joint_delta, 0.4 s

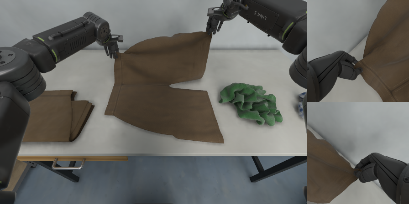R joints 106 26 -105 45 -90 50 -159, 763 -248 1039, 17 1 -98, 98 2 17, 0, tips 15 42 101, 18 51 105, 4 48 105, -10 43 102, -23 45 92. L joints 95 22 -98 49 79 -56 31, 740 184 936, 0 0 -100, -100 1 0, 0, tips 18 -43 101, 19 -56 107, 3 -45 104, -10 -43 102, -23 -45 92. Torso joints 632. Base. Head 0 49. Camera 134 0 1300, 66 0 -75, 0 -100 0

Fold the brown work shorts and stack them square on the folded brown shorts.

R486510488522488477521500t504529479i498477489m500489494r500500500l500500500 L482501492504491520511500t501473480i497530487m501509496r500500500l500500500 T520 B500500500
